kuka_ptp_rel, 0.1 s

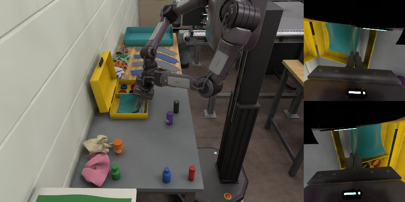R joints 57 30 -102 82 -42 -37 42, 480 -122 61, 31 -1 -95, 95 -3 31, 3. L joints 13 1 -46 71 8 -67 -53, 483 -19 60, 31 -1 -95, -95 2 -31, 4. Torso joints 928. Base. Camera 394 1106 905, 1 -81 -59, -100 0 -2

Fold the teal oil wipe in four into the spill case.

R: PTP_REL {A1 -0.32, A2 -0.06, A3 -0.25, A4 -0.15, A5 0.57, A6 -0.10, A7 -0.21}
R: GRIP(0.8)
L: PTP_REL {A1 -0.22, A2 0.10, A3 -0.28, A4 -0.16, A5 0.16, A6 0.38, A7 0.15}
L: GRIP(3.2)
